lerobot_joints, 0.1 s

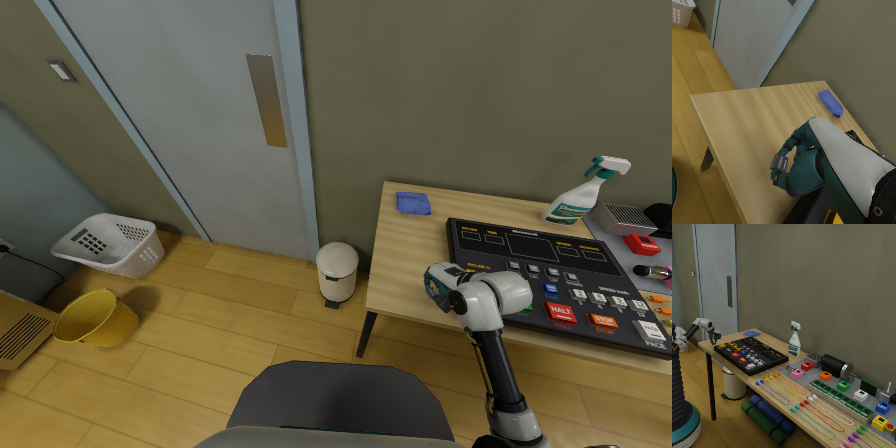R joints -9 21 129 27 -80 -5, 376 -251 44, 0 0 -100, 94 34 0, 11, tips 15 27 124, 16 63 125, 7 44 67, -9 40 59, -21 39 53. Torso joints 399. Base. Camera 74 0 650, 67 4 -75, 5 -100 0
{"j1.pos": -9.2, "j2.pos": 21.1, "j3.pos": 129.3, "j4.pos": 26.6, "j5.pos": -79.9, "j6.pos": -4.9, "grip.pos": 12, "thumb_x.pos": 15.2, "thumb_y.pos": 26.8, "thumb_z.pos": 124.0, "index_x.pos": 15.9, "index_y.pos": 62.9, "index_z.pos": 124.9, "middle_x.pos": 6.7, "middle_y.pos": 43.6, "middle_z.pos": 67.0, "ring_x.pos": -9.5, "ring_y.pos": 40.3, "ring_z.pos": 58.8, "little_x.pos": -21.0, "little_y.pos": 39.2, "little_z.pos": 53.5, "t1.pos": 398.8, "forward.pos": 0.0, "left.pos": 0.0, "turn_left.pos": 0.0}

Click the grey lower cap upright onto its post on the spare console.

{"j1.pos": -8.6, "j2.pos": 30.9, "j3.pos": 133.5, "j4.pos": 28.3, "j5.pos": -81.4, "j6.pos": 9.7, "grip.pos": 0, "thumb_x.pos": 16.1, "thumb_y.pos": 37.7, "thumb_z.pos": 121.3, "index_x.pos": 16.4, "index_y.pos": 53.0, "index_z.pos": 121.5, "middle_x.pos": 6.7, "middle_y.pos": 43.6, "middle_z.pos": 64.0, "ring_x.pos": -9.5, "ring_y.pos": 41.1, "ring_z.pos": 57.1, "little_x.pos": -21.0, "little_y.pos": 40.2, "little_z.pos": 51.5, "t1.pos": 398.8, "forward.pos": 0.0, "left.pos": 0.0, "turn_left.pos": 0.0}
